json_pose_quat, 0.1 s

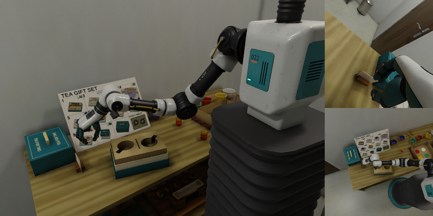R 544 -407 145, 6 -17 -98, 100 5 5, 21, tips 15 30 124, 24 65 125, 6 66 124, -10 40 66, -21 39 59. Base. Camera 575 460 673, -35 -83 -43, -91 41 -3
{"arm": {"position": [0.544, -0.407, 0.145], "rotation": [0.082, 0.687, 0.721, -0.041], "gripper": 0.021, "thumb": [0.015, 0.030, 0.124], "index": [0.024, 0.065, 0.125], "middle": [0.006, 0.066, 0.124], "ring": [-0.010, 0.040, 0.066], "little": [-0.021, 0.039, 0.059]}, "base": [0.000, 0.000, 0.000]}

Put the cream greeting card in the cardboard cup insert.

{"arm": {"position": [0.588, -0.419, 0.127], "rotation": [0.109, 0.661, 0.741, -0.047], "gripper": 0.023, "thumb": [0.015, 0.028, 0.124], "index": [0.024, 0.066, 0.125], "middle": [0.006, 0.066, 0.126], "little": [-0.021, 0.039, 0.060]}}
